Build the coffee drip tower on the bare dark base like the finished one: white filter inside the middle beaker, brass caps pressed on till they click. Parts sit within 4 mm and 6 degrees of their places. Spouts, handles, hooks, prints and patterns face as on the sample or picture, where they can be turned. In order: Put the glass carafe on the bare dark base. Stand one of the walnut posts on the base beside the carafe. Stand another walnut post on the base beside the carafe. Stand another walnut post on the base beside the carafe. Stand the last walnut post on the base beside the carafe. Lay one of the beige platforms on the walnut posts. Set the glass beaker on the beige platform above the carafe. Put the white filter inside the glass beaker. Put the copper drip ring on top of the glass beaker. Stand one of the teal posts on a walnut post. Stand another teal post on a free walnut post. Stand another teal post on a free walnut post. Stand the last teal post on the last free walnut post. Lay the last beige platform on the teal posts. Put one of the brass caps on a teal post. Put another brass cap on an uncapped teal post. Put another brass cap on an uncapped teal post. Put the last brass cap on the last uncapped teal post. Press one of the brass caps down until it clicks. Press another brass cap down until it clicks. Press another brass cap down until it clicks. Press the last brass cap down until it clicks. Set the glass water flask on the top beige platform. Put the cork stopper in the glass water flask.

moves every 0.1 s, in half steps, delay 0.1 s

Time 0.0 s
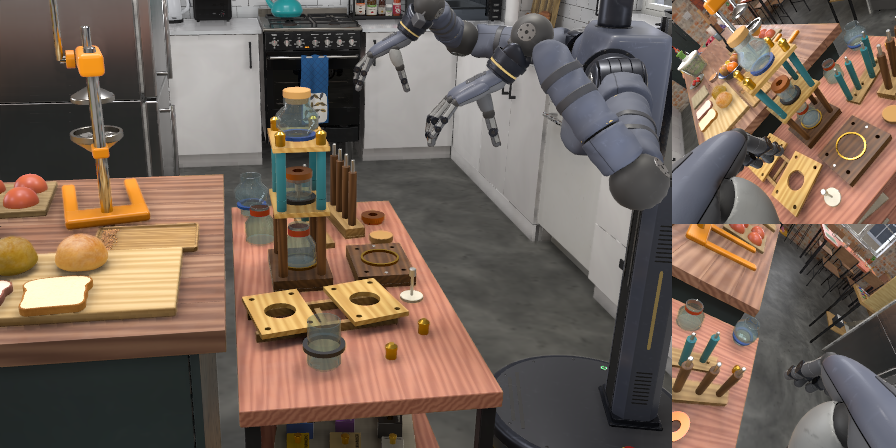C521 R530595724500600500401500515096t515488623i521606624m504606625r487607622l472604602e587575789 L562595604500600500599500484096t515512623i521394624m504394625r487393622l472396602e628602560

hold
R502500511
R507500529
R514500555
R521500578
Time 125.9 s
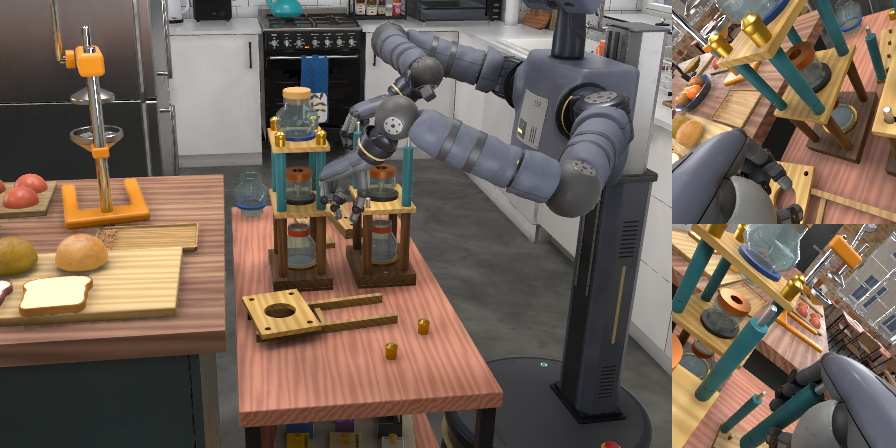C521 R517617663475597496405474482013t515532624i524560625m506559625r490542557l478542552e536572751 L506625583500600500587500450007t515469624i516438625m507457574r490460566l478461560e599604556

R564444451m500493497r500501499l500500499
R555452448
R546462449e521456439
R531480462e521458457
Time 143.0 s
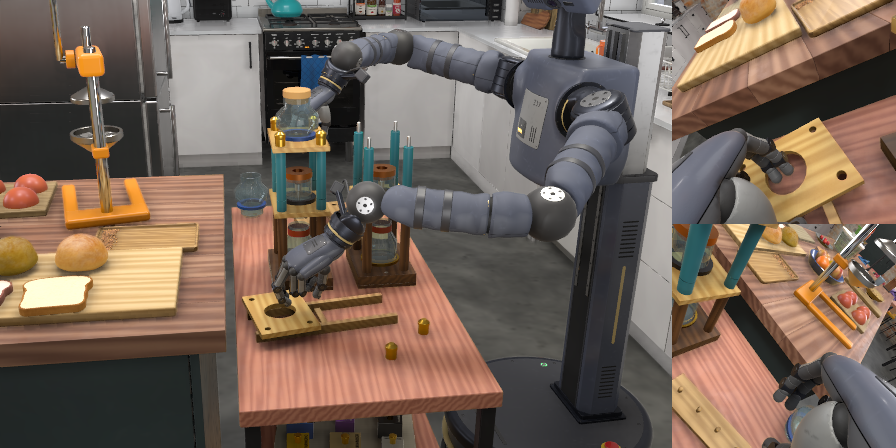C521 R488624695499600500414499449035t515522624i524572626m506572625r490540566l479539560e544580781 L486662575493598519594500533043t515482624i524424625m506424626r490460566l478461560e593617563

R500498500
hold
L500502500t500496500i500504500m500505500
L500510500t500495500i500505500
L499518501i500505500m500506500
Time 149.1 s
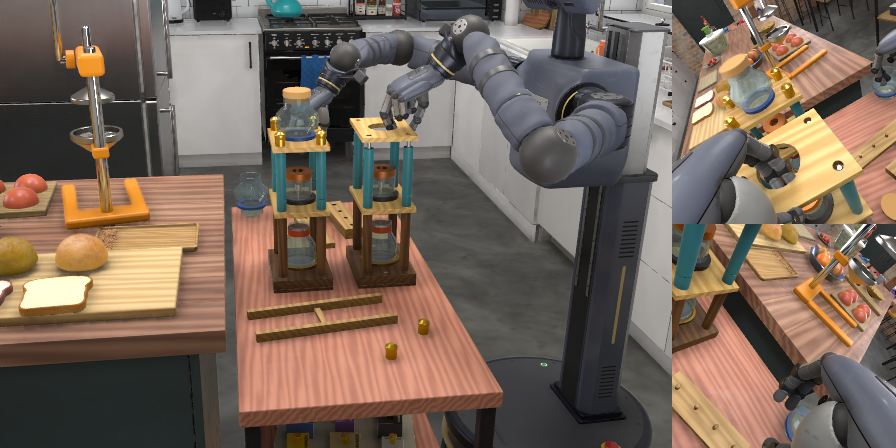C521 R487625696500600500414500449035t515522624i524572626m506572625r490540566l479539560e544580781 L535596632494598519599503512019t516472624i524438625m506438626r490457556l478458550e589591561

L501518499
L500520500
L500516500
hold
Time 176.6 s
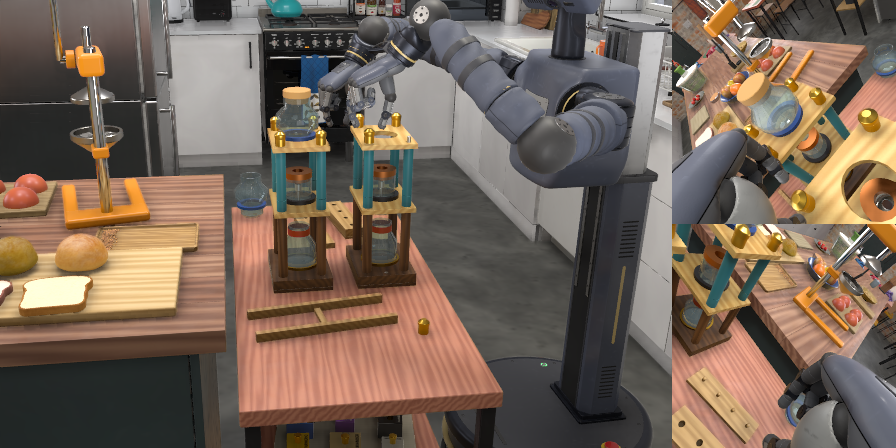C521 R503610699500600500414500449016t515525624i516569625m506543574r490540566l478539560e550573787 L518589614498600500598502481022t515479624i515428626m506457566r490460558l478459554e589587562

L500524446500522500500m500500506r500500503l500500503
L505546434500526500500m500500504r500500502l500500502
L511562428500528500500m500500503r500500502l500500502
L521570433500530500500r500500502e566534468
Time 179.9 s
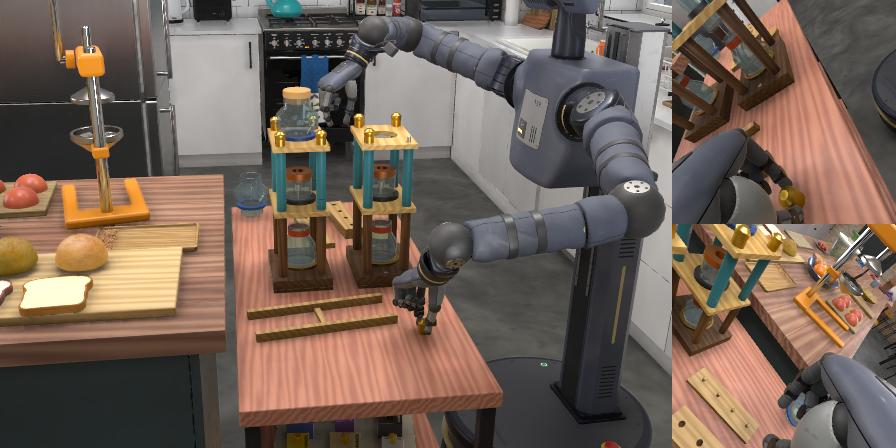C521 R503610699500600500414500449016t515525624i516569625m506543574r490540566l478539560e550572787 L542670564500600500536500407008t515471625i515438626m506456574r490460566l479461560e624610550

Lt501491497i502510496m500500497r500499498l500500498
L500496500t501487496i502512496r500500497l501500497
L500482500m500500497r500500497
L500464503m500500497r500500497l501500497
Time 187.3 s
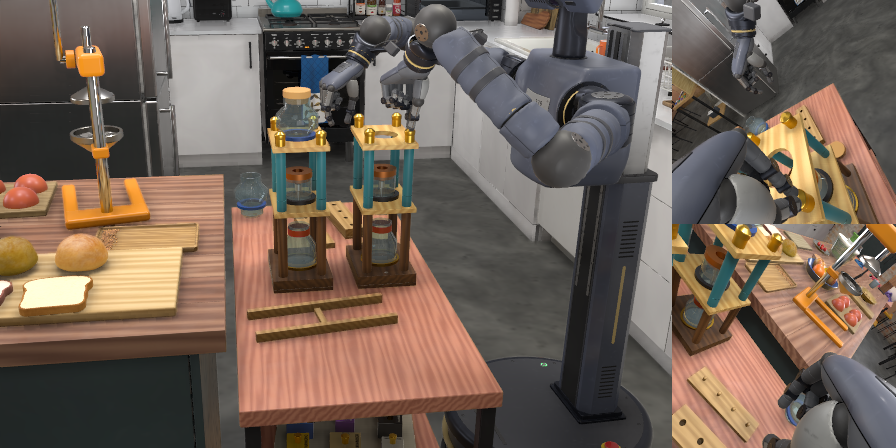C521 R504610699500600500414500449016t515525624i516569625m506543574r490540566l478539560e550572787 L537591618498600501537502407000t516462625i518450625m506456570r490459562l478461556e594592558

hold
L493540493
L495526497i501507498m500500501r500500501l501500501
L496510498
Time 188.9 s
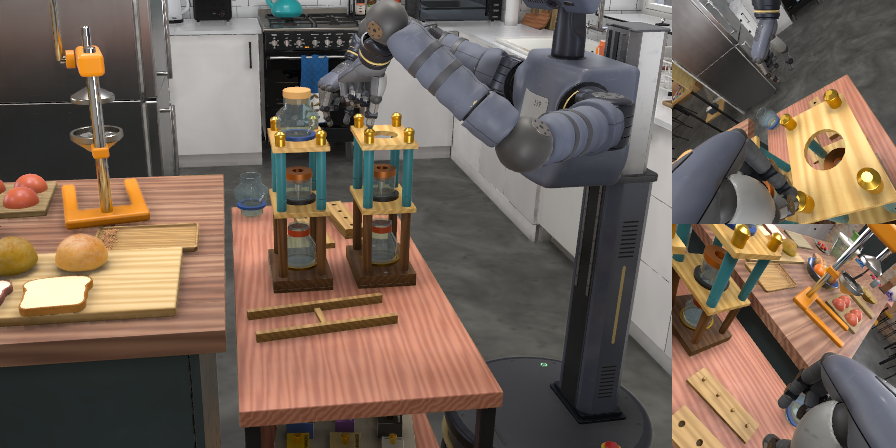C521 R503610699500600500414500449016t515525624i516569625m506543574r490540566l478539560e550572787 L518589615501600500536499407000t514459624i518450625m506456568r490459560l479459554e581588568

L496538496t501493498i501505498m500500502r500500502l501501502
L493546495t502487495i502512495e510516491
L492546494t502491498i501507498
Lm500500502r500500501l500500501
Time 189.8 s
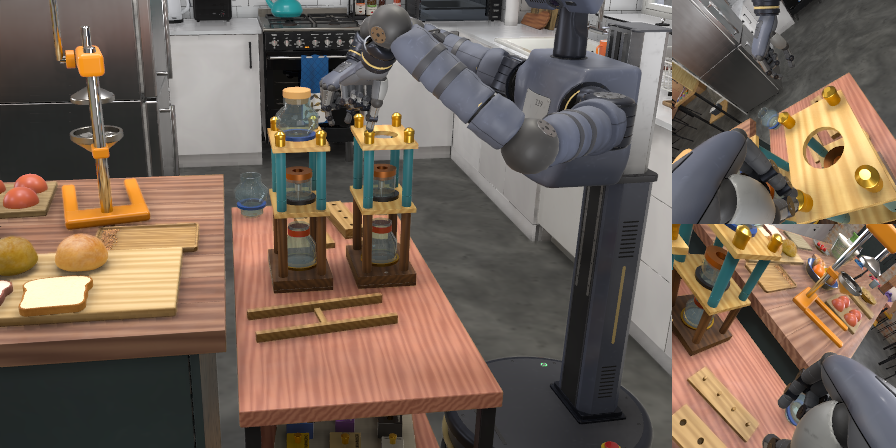C521 R504610699499600500414499449016t515525624i516569625m506543574r490540566l478539560e550572787 L518591615498600500536501407000t514460624i518451625m506456570r490459562l479460556e582589567

L497490500r500500501l500500501
L500468506t501490497
L500466521t501495499i499499500m500500502r500500501
L497478542t501494499r500500502l501501501
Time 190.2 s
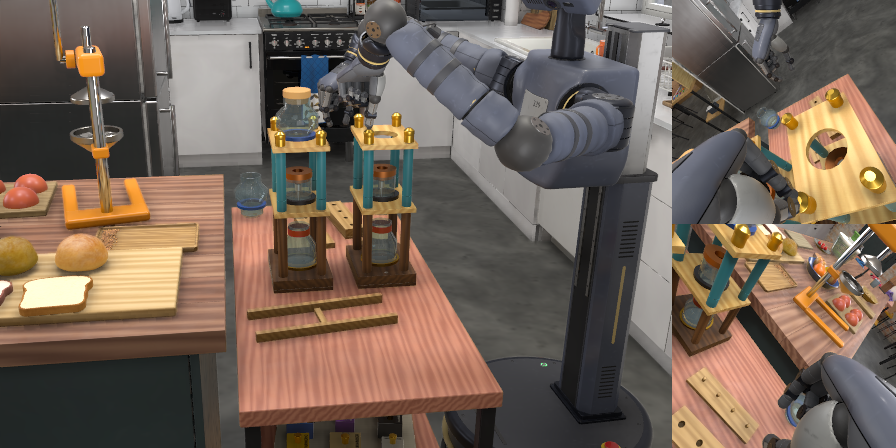C521 R503610699500600500414500449016t515525624i516569625m506543574r490540566l478539560e550572787 L517588615501600500536499407000t514462625i518452624m506456570r490459563l478460557e580587568

L492492566m500500502l501501502
L488498583t501495499i499498500m500500502
L488500589l500500501e470488535
L489500587r500501501
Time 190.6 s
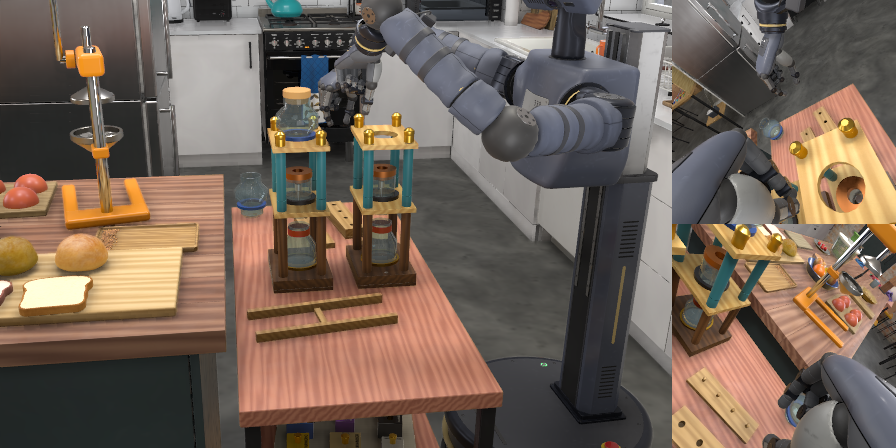C521 R503610699500600500414500449016t515525624i516569625m506543574r490540566l478539560e550572787 L516585629500600500536499407000t514461625i517451625m506456573r490459565l479461559e574585574

L493502570m500500501
L496510547
L496522522
L498532507
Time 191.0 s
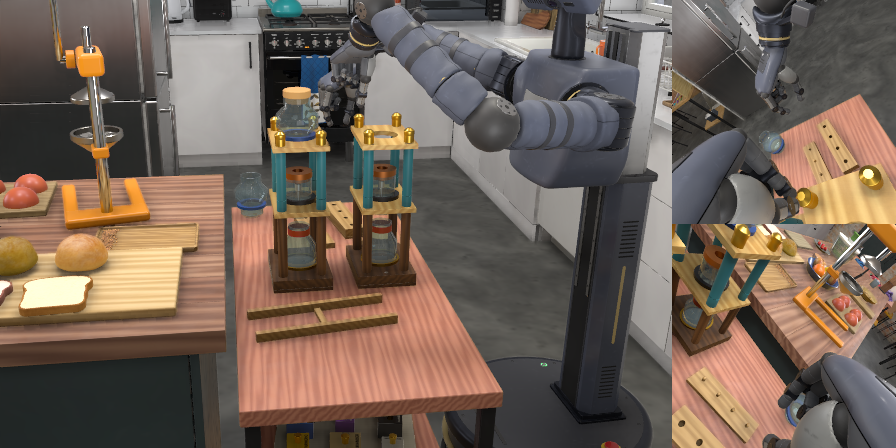C521 R503610699500600500414500449016t515525624i516569625m506543574r490540566l478539560e550572787 L514586644500600499536499407000t514461625i517450625m506456574r490460566l479461559e569583581

L499536499t501496499
L499534496i500499500
L498538494
L493546493t504475490i504523489m500500499r500500499
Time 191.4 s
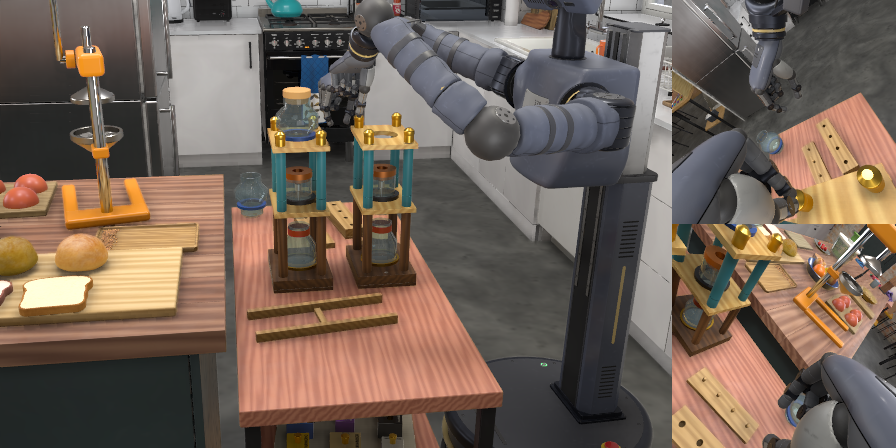C521 R503610699500600500414500449016t515525624i516569625m506543574r490540566l478539560e550572787 L513591645500600500536500407000t513461625i517450625m506456574r490460566l479461559e569587580

L491548492m500500497r500500497l500499498
Lt503481493i503518492
Lt503486496i502512496m500500497r500500497l501500497
Lt502489497i501509497r500499499l501500499
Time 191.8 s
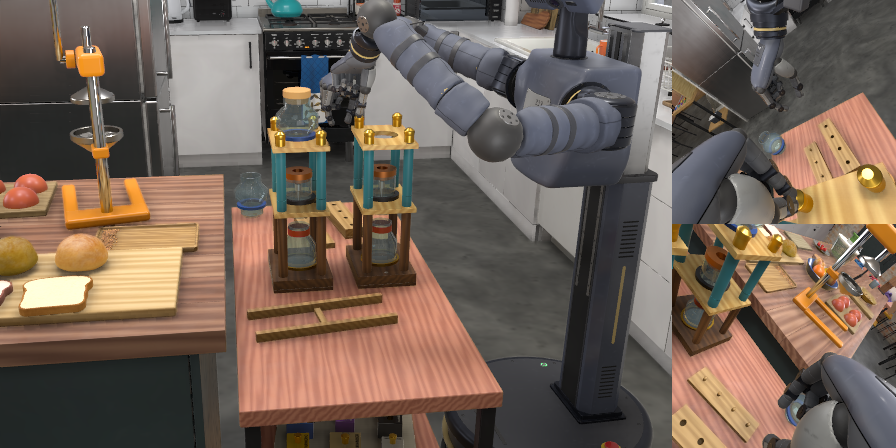C521 R504610699499600500414499449016t515525624i516569625m506543574r490540566l478539560e550572787 L514591645498600501536502407000t513460625i517450625m506456572r490460564l478460558e570588579

L493546495
L495532497
L496514498
L497490500
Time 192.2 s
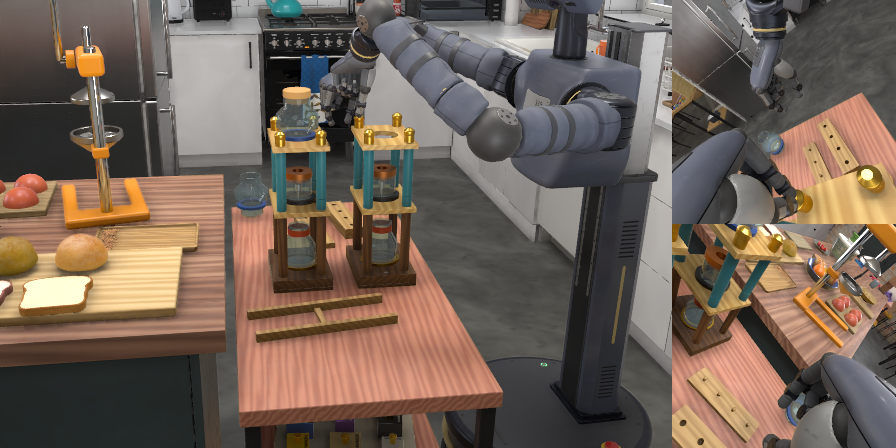C521 R504610699500600500414500449016t515525624i516569625m506543574r490540566l478539560e550572787 L514591645499600500536501407000t513460625i517450625m506456570r490459563l479460557e570587580

L503470500t502494498i500503499m500500501e498476507
L521466503m500500502r500500501l500500501e507476493
L541476507t503491497i501506498
L560490508t503488496i502511496m500500501
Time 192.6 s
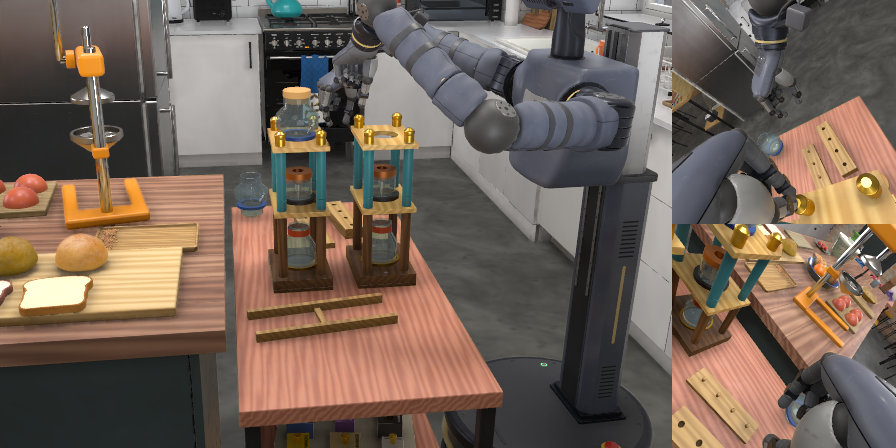C521 R503610699500600500414500449016t515525624i516569625m506543574r490540566l478539560e550572787 L516586646500600500536500407000t513459625i517449626m506456571r490459563l479460557e569583580

L570500507t503487496i502512496m500500499r500500499l500500499
L563504508t503486495i502513495m500500498
L549508507
L528520504t502498500i500499500m500500499
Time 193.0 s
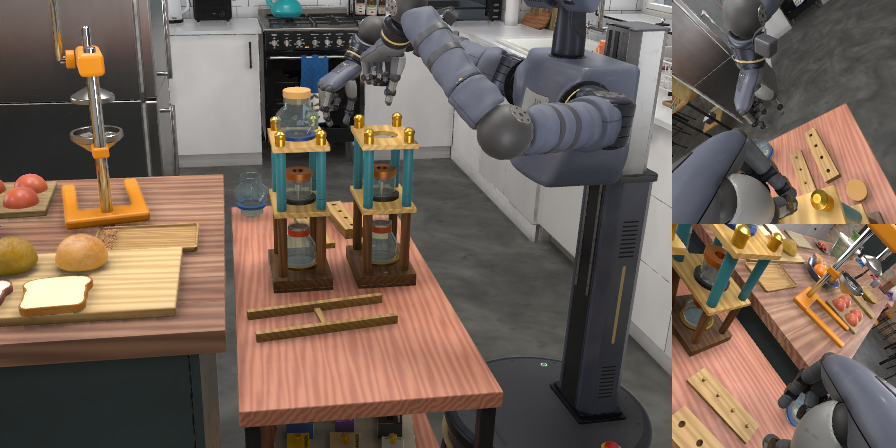C521 R503610699500600500414500449016t515525624i516569625m506543574r490540566l478539560e550572787 L529585647500600500536500407000t513459625i517450625m506456571r490460563l479460557e574584575

L511530501t502499500i500498501m500500502r500500502l500501502
L500534497t502498499m500500503
L497534497m500500503r500500503l500500502
L499534499t502490496i502510496m500500501r500500501
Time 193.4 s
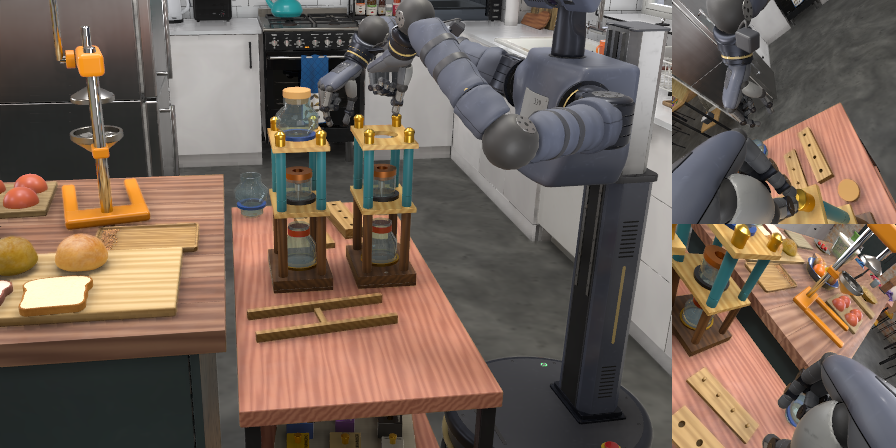C521 R503610699500600500414500449016t515525624i516569625m506543574r490540566l478539560e550572787 L532591648500600500536500407000t513460625i517449626m506456572r490460564l478461558e576588572

L497542497m500500499r500500499l501500500
L495544494t503488497l501500499
Lt503488497
hold
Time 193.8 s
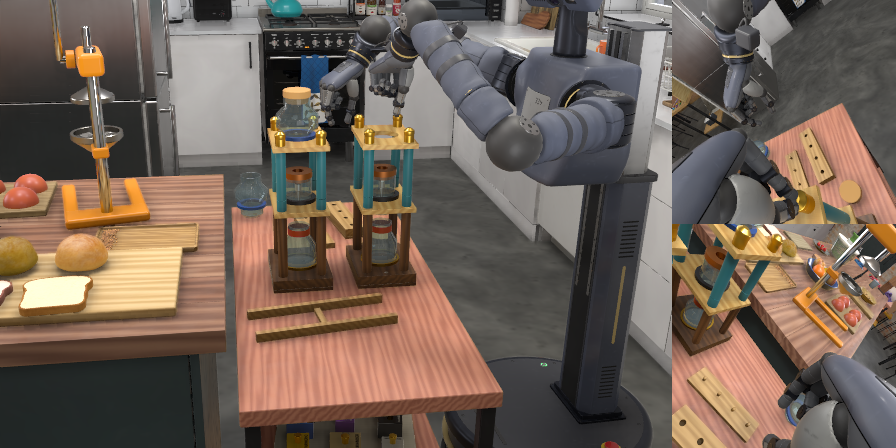C521 R504609699499600500414499449016t515525624i516569625m506543574r490540566l478539560e550572787 L533591648498600501536501407000t513462625i518452624m506456572r490460564l479461558e577589571

hold
hold
Rt500496501i500505502m500500504
Rt499485502i501517502m499504521
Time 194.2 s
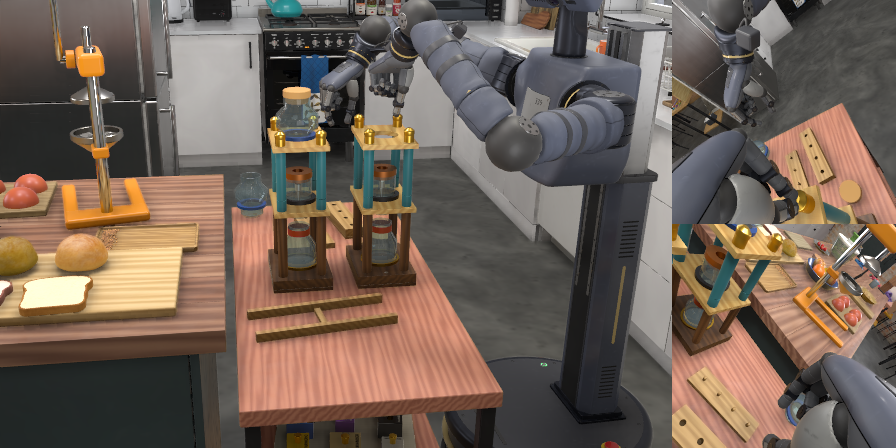C521 R504610699500600500414500449016t515525624i516569625m506543574r490540566l478539560e550572787 L533591648498600501536501407000t513462625i518452625m506456572r490460564l479461558e577589571

Rt500473501i505528501m498527543
Rt500469498i505527499m498549545
Rt501477497i506520497m501558527
Rt500488497i504509497m502536507
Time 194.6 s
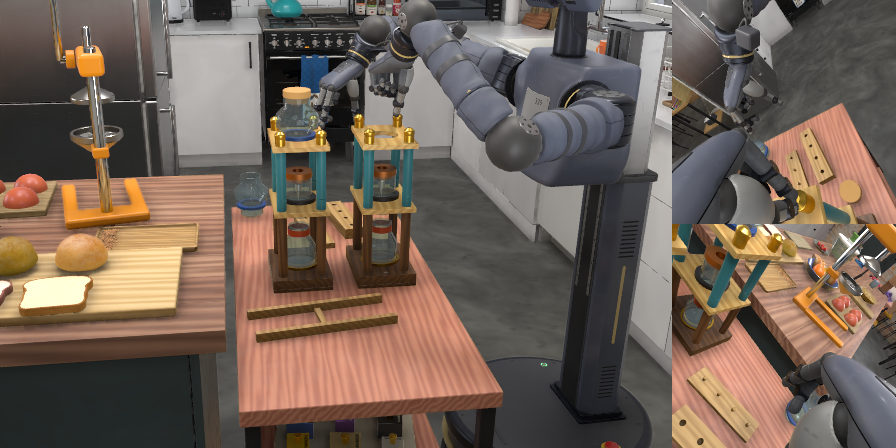C521 R504610699500600500414500449067t515500626i519597627m504567618r490540566l478539560e550572787 L533591648498600501536501407000t513462625i518452625m506456572r490460564l479461558e577589571

Rm502518500
hold
Rm500503500
R493504498t500504501i500493501m500496499 L496540496
R482510500500506500500t500511501i500484501m500488499 L497528497
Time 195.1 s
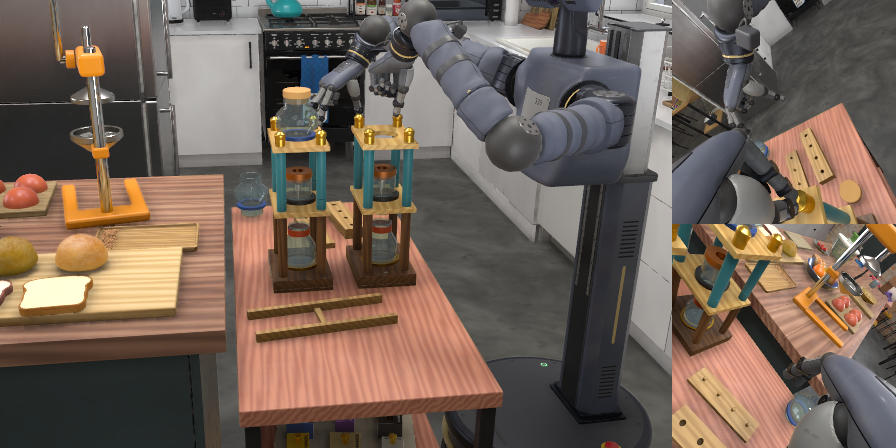C521 R504610699500600500414500449096t515488623i523605624m506606626r490540566l478539560e550572787 L533591648498600501536501407000t513462625i518452625m506456572r490460564l479461558e577589571

R464516505500514500500t500511501m500488500 L497514497
R447526512500524500500t500511500i500494500m500489500 L497504497
R432534517500530500500t500505500i500498500 L500494500t503487497i500508497m500500499r500500499l500500499e503490497
R428536518500534500500t500502500m500499500 L501480501i500507497
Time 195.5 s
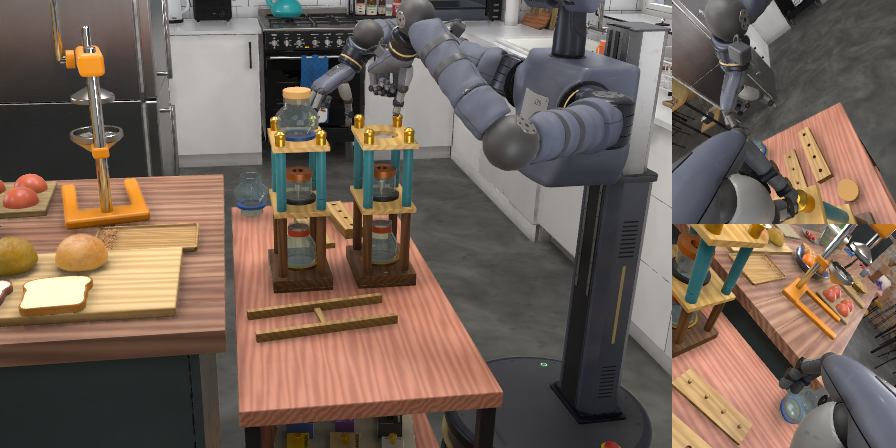C521 R497613701500600500409500459077t515500624i523590625m506593625r490540566l478539560e549573786 L533591647500600500536500407000t513461625i518453624m506456572r490460564l479461558e576589572

R427536520500536500500t500502500m500499500 L501466499500498500500t503495499i499496501m500500501r499500500l500500501
R426538523500536500500 L501464492500492500500r500500502
R426538523501536501500 L503470479500484500500m500500502r500500502l500500502
R428540521501536501500 L506482449500476500500r500500502
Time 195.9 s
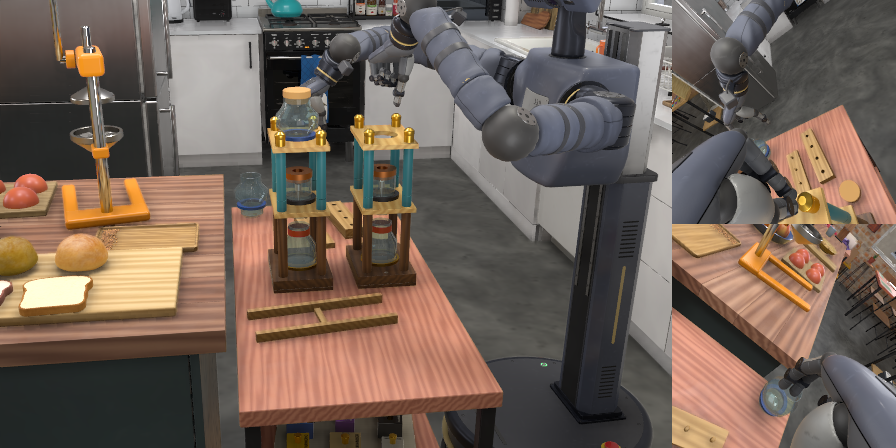C521 R483620705500600500402500481072t515503624i523590625m506591625r490540566l478539560e544576780 L533586647500600500537500407000t512461625i517451625m506456572r490460563l479461558e576584573

R428540518500536503500 L510490421501472501500t502496499m500500501
R431538516500536503500 L516498403501470501500m500500501
R434538516501536501500 L516506398500468500500
R437538519500536500500 L513512397499468499500
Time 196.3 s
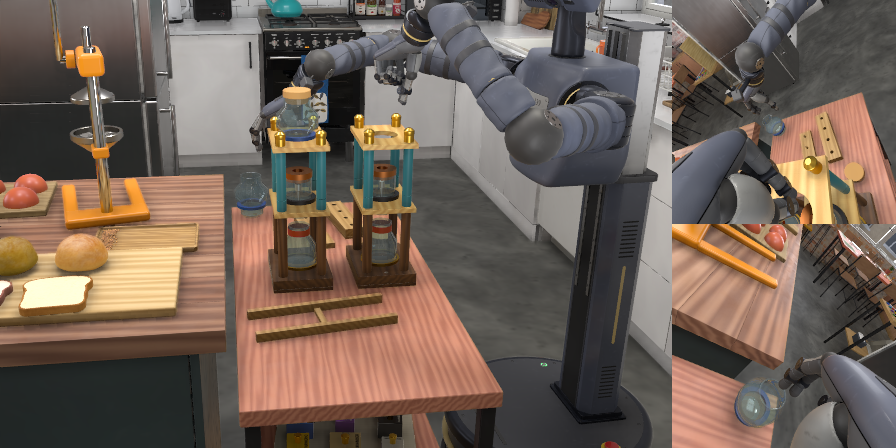C521 R464630710500600500401500512071t515504624i523590625m506590625r490540566l478539560e539579771 L535582631500600500557500418000t513461625i517451625m506456574r490460566l479461559e586584564

R441538518500536500500 L514518399499470499500
R452536513501534501500 L514528402500472500500e582516459
R467534508500530503500 L514534402500472500500e586514464
R484530503500520503500 L515536409500474500500
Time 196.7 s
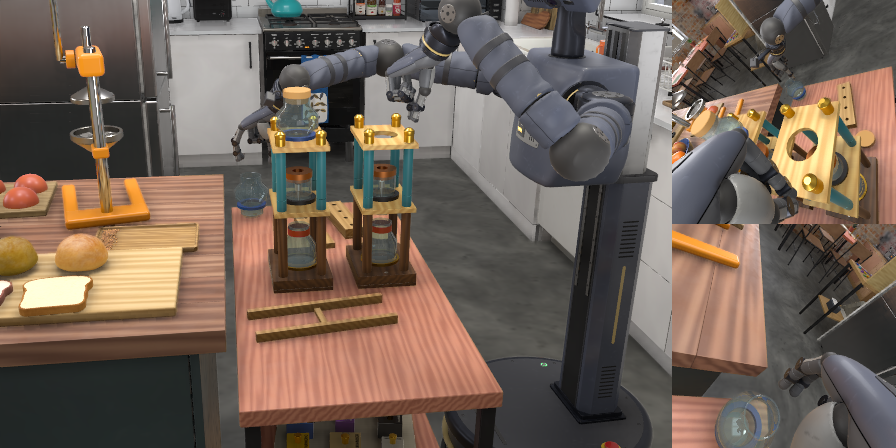C521 R453637713501600500407501536071t515504624i523590625m506590625r490540566l478539560e535584758 L538585612500600500573500431000t513461625i517451625m506456574r490460566l479461559e603588554

R496522501501510501500 L513536421499476501500t502497499
R500514503 L509528444497482500500
L505518463499488499500i500498501
L502510482
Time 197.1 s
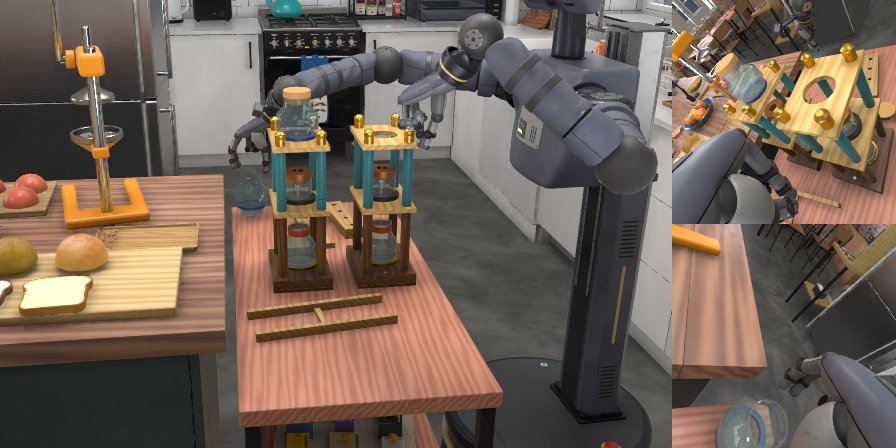C521 R449643714500600501412499548071t515504624i523590625m506590625r490540566l478539560e534587754 L541594591500600500585500447000t513461625i517451625m506456574r490460566l479461559e618591549

L500504494500498500500t502496499
Lt502493498i500503499m500500499r500500499
Lt502493498i500504498m500500497r500499498l500500498
Lr500500497
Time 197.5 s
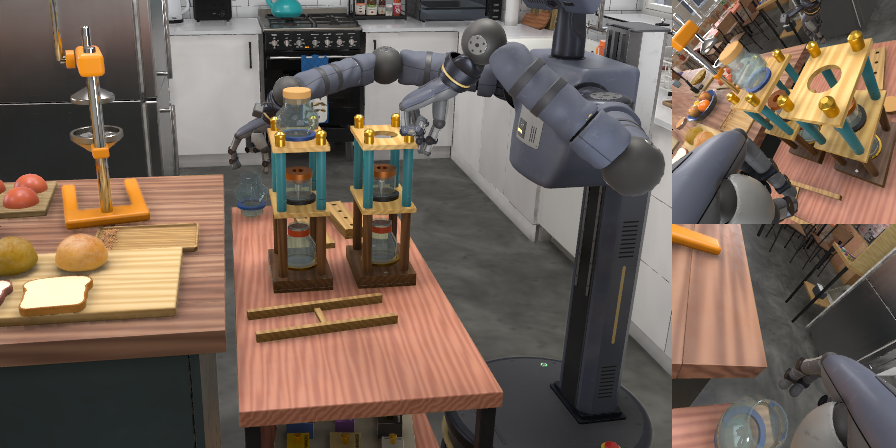C521 R449643714500600501412499548071t515504624i523590625m506590625r490540566l478539560e534587754 L541595589500600500587500450000t513460625i517449625m506456573r490460565l479461559e620592548

Lt502497499i500499500m500500498r500500498
Lt502498500i500497501m500500501r500500501l501500500
Lm500500502l501500501
Li500498500r500500502l500500502
Lt502494498i501503499r500500501l500500501
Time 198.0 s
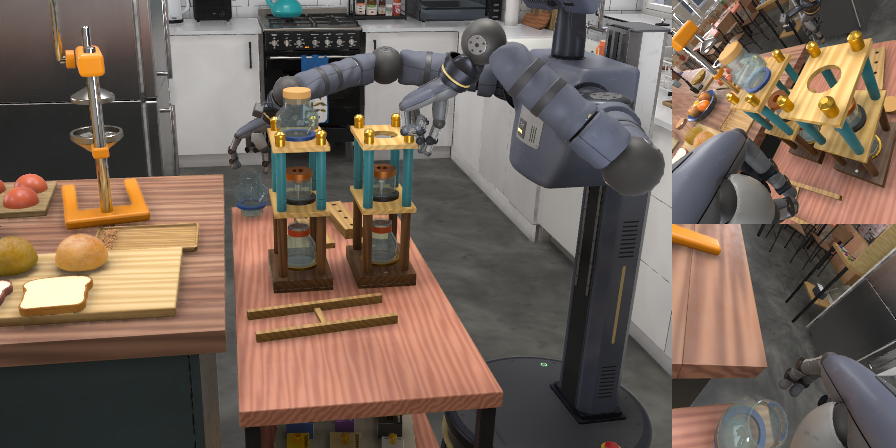C521 R449643714500600501412499548071t515504624i523590625m506590625r490540566l478539560e534587754 L541595589500600500587500450000t513460625i517448626m506456573r490460564l479461558e620592549

Lm500500499r500500499l500500499
Lt501498499i500498500r500500499
Lm500501500l501500500
Lm500500501r500500501l500500501
Lt501497499
Li500498500r500500501l500500501
Lm500500501
Li500499500
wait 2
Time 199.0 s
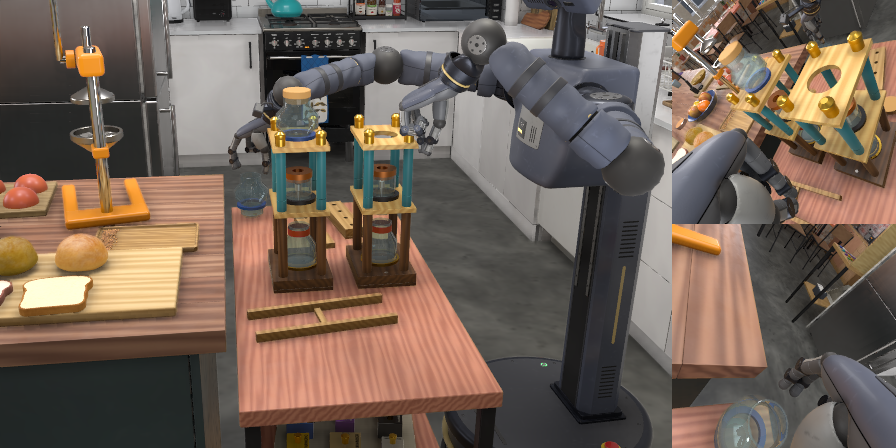C521 R449643714500600501412499548071t515504624i523590625m506590625r490540566l478539560e534587754 L541595589500600500587500450000t513461625i518450625m506457573r490460565l479461559e620592549

hold
hold
hold
hold
hold
Li500498500
hold
hold
hold
hold
hold
hold
hold
hold
hold
hold
hold
hold
hold
hold
Li500497500
hold
hold
hold
Lm500500499
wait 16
R500510500t500505500i500494500m500495500
R499518499499502499500
R499522499t500505500i500494500m500495500
R500522500t500505500i500494500m500495500
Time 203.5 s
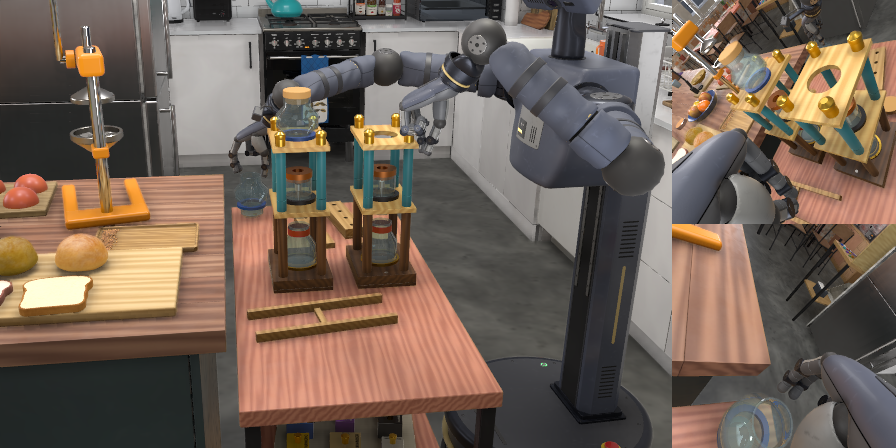C521 R449646714500600500412500548062t515508624i523584625m506586625r490540566l478539560e533588754 L541595589500600500587500450000t513461625i518450625m506457573r490460565l479461559e620592549

R501520501t500505500i500495500m500495500
R501514501t500505500i500495500m500495500
Rt500504500i500495500m500495500
Rt500504500m500495500
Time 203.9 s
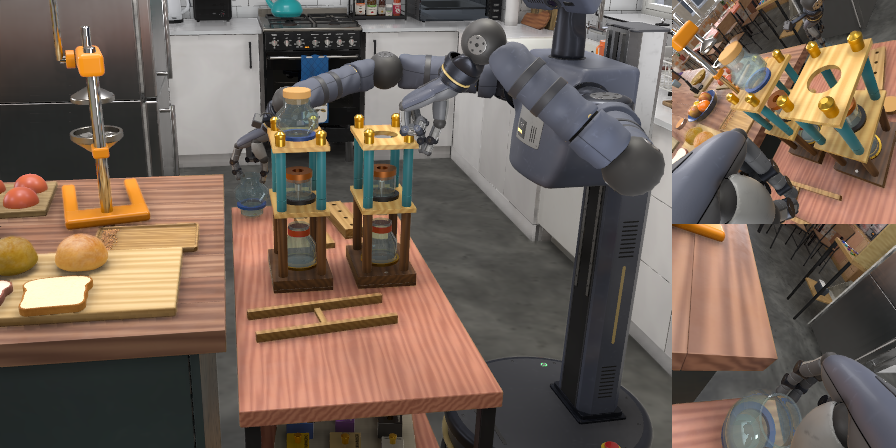C521 R449650714500600500412500548051t515514624i523578625m506580625r490540566l478539560e533590753 L541595589500600500587500450000t513461625i518450625m506457573r490460565l479461559e620592549

Rt500499500i501500500m500495500
Ri500501500m500495500
Rt500505500i500498500m500499500r500500499
Rt500513499i499495500m500498499r500500497l501500498
Rt501518497i499493499m500496498
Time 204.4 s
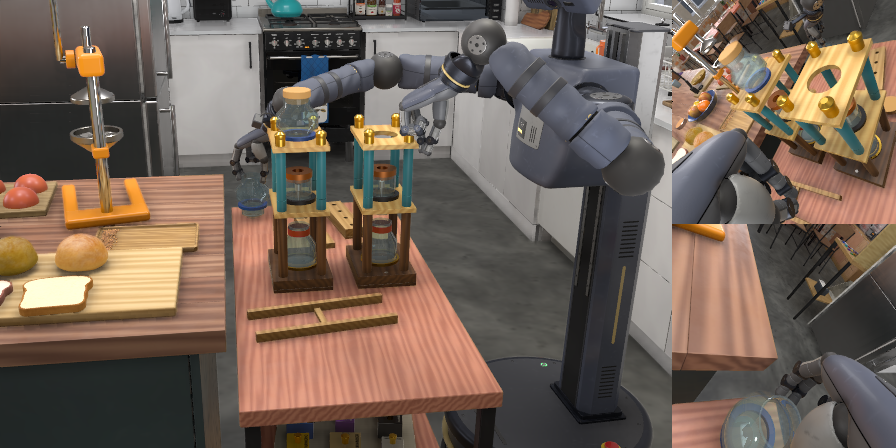C521 R449650714500600500412500548049t515512624i524577625m506575625r490540566l478539560e533590753 L541595589500600500587500450000t513461625i518450625m506457573r490460565l479461559e620592549

R500496500t501515498m500494498r500500497l501500497
R500480500t501514498i500491499m500491498r500500497
R503460497499498501500l501500498
R515436484500494500500r500500497l500500498
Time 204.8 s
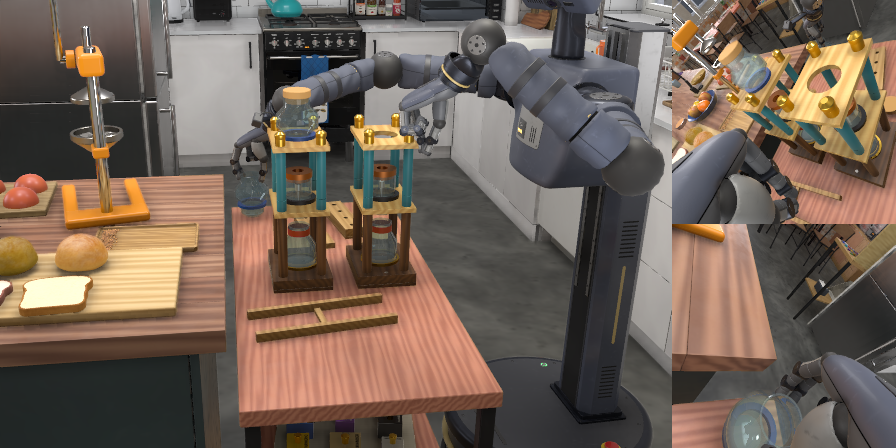C521 R449649714500600500412500548046t515516624i523577625m506577625r490540563l479539557e533590753 L541595589500600500587500450000t513461625i518450625m506457573r490460565l479461559e620592549

R527420470500490500500t501515498i499492499l500500498
R539414457500488500500
R548418449500490500500r500501497l500501498
R552424444500490500500
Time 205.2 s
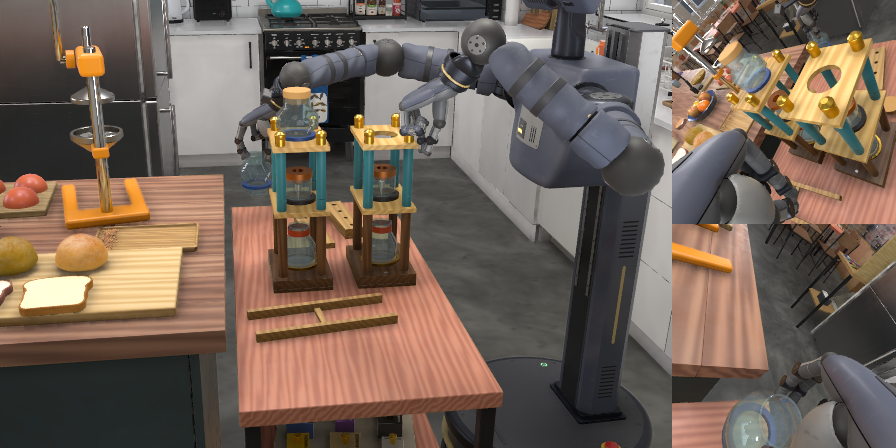C521 R455632708500600500409500542045t515516624i524575625m506576625r490540560l479540554e535581756 L541595589500600500587500450000t513461625i518450625m506457573r490460565l479461559e620592549

R554428441500490500500
R554428441501490499500r500501499l500501498
R556428440500490497500
R554428441499492499500
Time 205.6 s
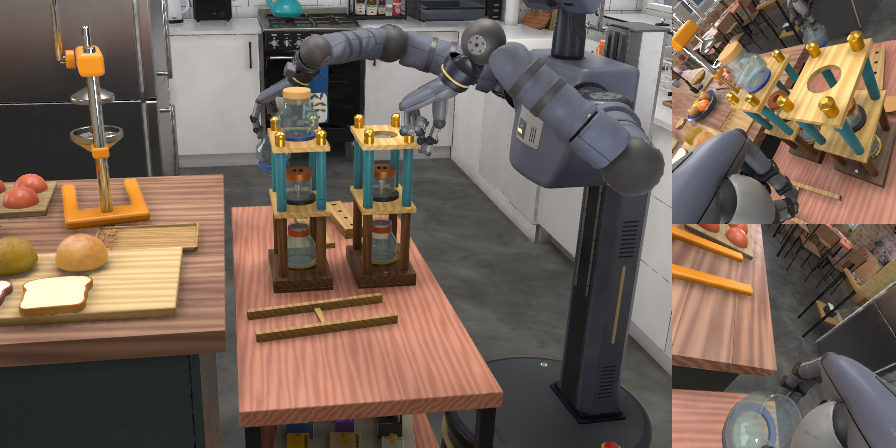C521 R466616695499600500406499535045t515516624i524575625m506576625r490541557l478541552e536572753 L541595589500600500587500450000t513461625i518450625m506457573r490460565l479461559e620592549

R553426442500492500500r499501499
R552424444500490500500
R553424442500490500500
R552424444500490500500
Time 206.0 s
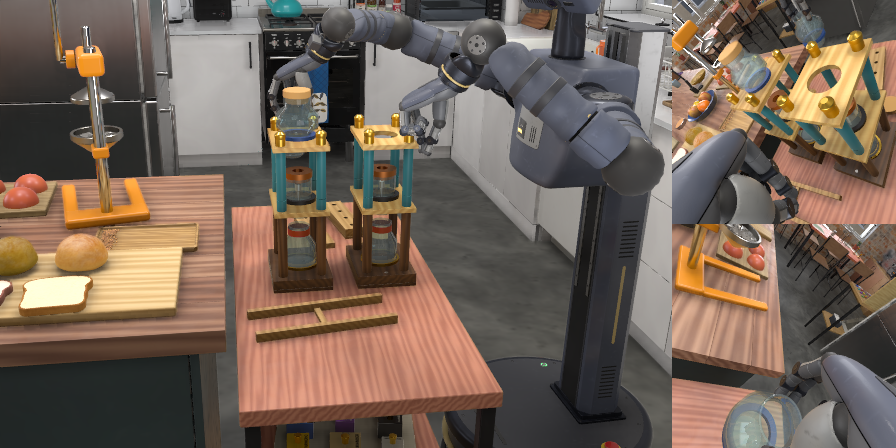C521 R478599682500600500404500529045t515516624i524575625m506576625r490542556l478541551e538563747 L541595589500600500587500450000t513461625i518450625m506457573r490460565l479461559e620592549

R550422445499490499500
R549420446500490497500
R549420446501490499500
R552424444500490500500
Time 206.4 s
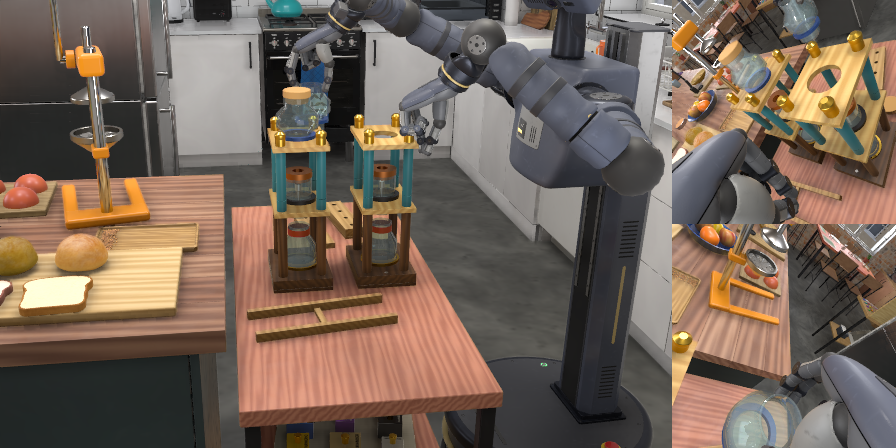C521 R489582669500600500402500521045t515516624i524575625m506576625r490542556l478541551e542554737 L541595589500600500587500450000t513461625i518450625m506457573r490460565l479461559e620592549

R554430441499490501500
R559438437500490500500
R563448433500490500500e543460443
R568464429500490500500e549458446
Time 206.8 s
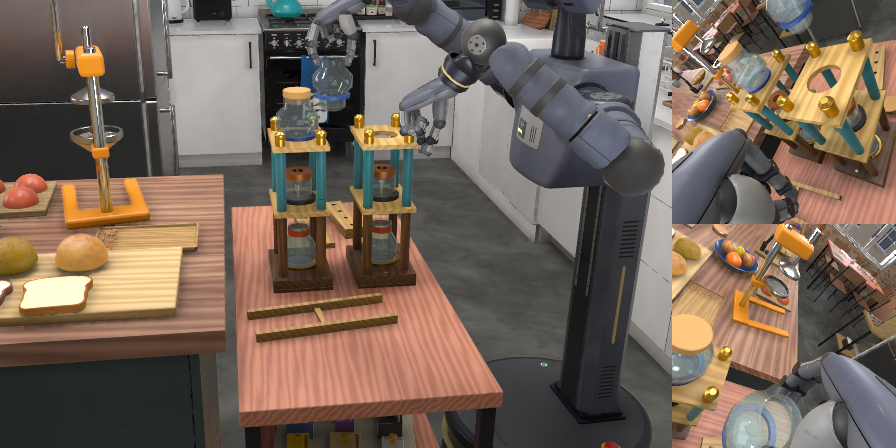C521 R501566656500600500401500514045t515516624i524575625m506576625r490542556l478541551e549546725 L541595589500600500587500450000t513461625i518450625m506457573r490460565l479461559e620592549

R571478426500490500500e550464448
R572498425500490500500e543478449
R568514429499488501500
R553530448500488500500
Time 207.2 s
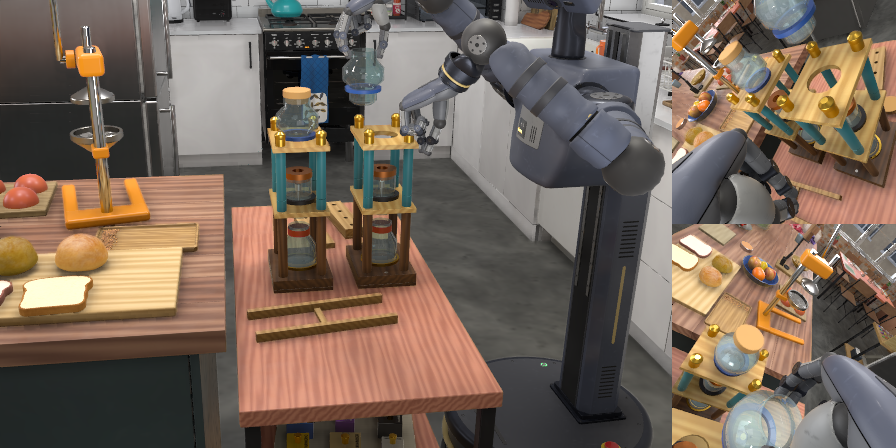C521 R515561642500600500400500507045t515516624i524575625m506576625r490542556l478541551e559539713 L541595589500600500587500450000t513461625i518450625m506457573r490460565l479461559e620591549

R535538467499490499500
R515536484499494499500
R503528497
R500516503
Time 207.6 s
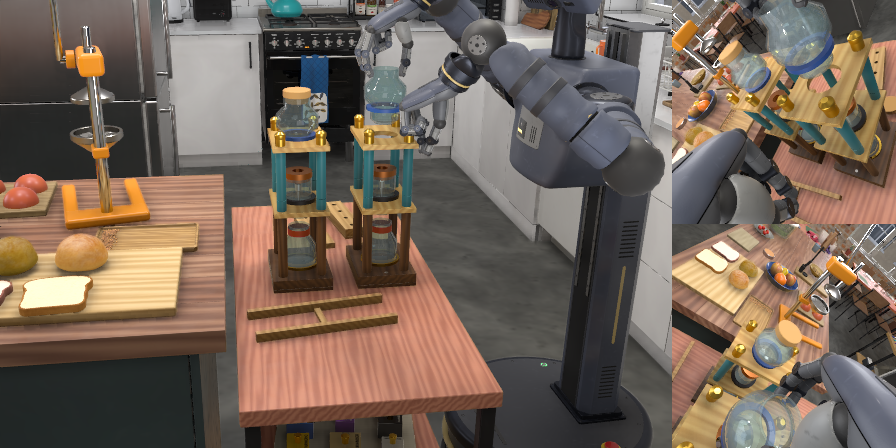C521 R526568631500600500400500499045t515516624i524575625m506576625r490542556l478541551e560540710 L541595589500600500587500450000t513461625i518450625m506457573r490460565l479461559e620592549

hold
hold
hold
hold
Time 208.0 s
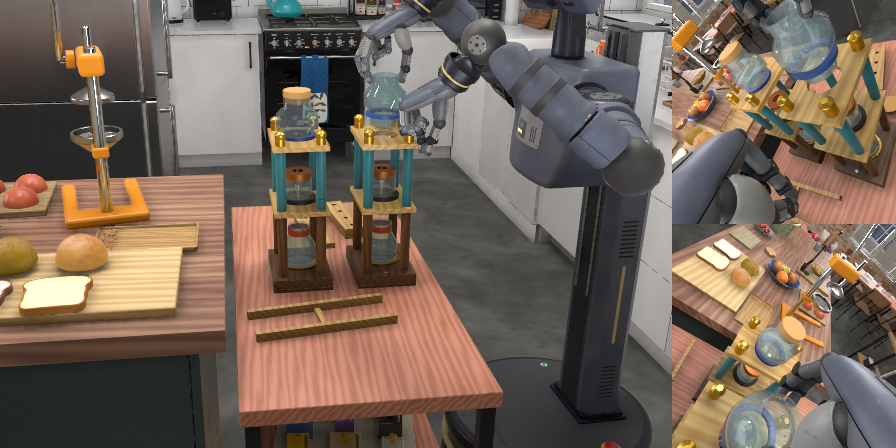C521 R526571631500600500400500499045t515516624i524575625m506576625r490542556l478541551e559541710 L541595589500600500587500450000t513461625i518450625m506457573r490460565l479461559e620592549

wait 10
Rt502515498r500501499
hold
hold
hold
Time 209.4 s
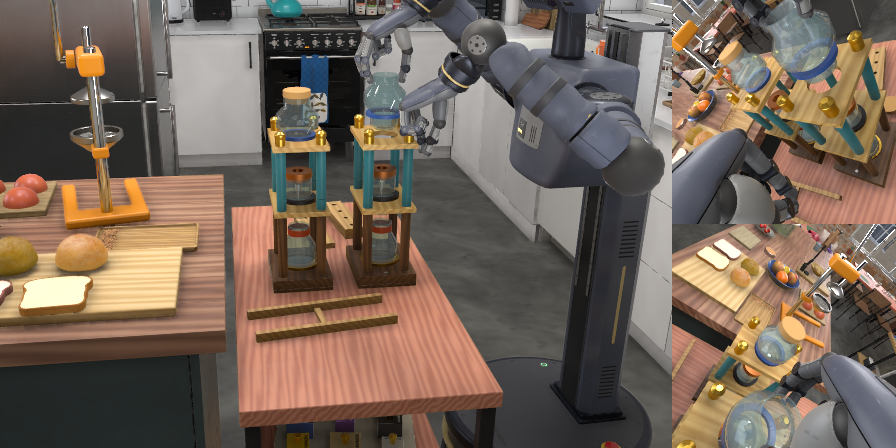C521 R526571631500600500400500499045t516515624i524575625m506576625r490543556l478541551e559541710 L541595589500600500587500450000t513461625i518450625m506457573r490460565l479461559e620592549

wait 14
R499508501
R497516503499498501500t500515498m500493499
R497520503
R499522501
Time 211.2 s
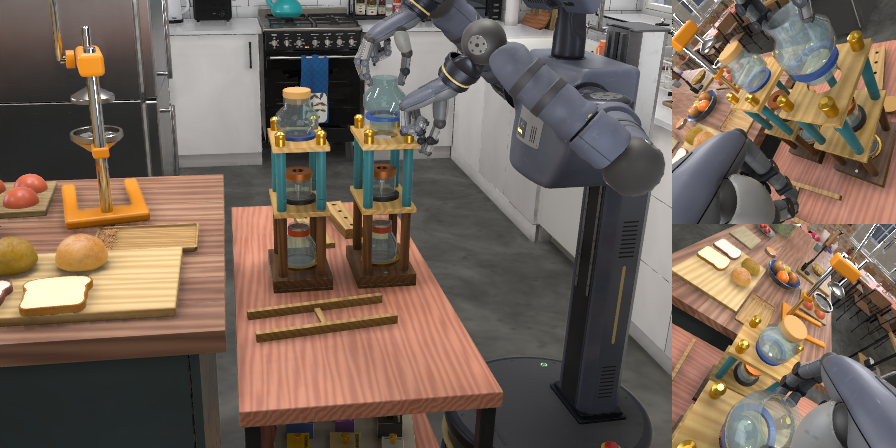C521 R525573631500600499400500498045t516515624i524575625m506576625r490543556l478541551e558541711 L541595589500600500587500450000t513461625i518450625m506457573r490460565l479461559e620592549

R500526500
R500530500
R500526500
R501516501
